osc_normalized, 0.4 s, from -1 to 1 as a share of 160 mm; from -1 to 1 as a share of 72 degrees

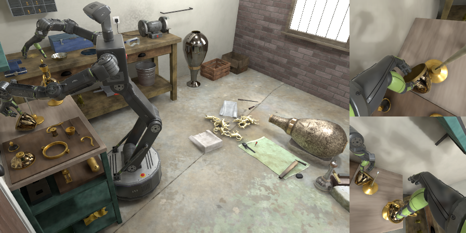R 501 -110 1207, 6 0 -100, 100 -2 6, 96, tips 15 -12 123, 21 106 124, 4 106 125, -13 107 122, -28 104 102. L 645 106 931, -36 -9 -93, -90 31 32, 28, tips 15 -25 125, 24 -68 125, 6 -68 126, -10 -40 66, -21 -39 59. Base. Camera -20 1547 1785, -19 -79 -58, -97 24 0

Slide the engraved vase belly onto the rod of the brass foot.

[0.000, 0.000, 0.000, 0.000, 0.000, 0.000, -1.00, 0.000, 0.000, 0.000, 0.000, 0.000, 0.000, 0.000, 0.000, 0.000, 0.000, 0.000, 0.000, 0.000, 0.000, 0.000, -0.058, 0.006, -0.041, 0.000, 0.000, 0.000, 0.42, 0.000, 0.000, 0.000, 0.000, 0.000, 0.000, 0.000, 0.000, 0.000, 0.000, 0.000, 0.000, 0.000, 0.000, 0.000, 0.000, 0.000, 0.000]
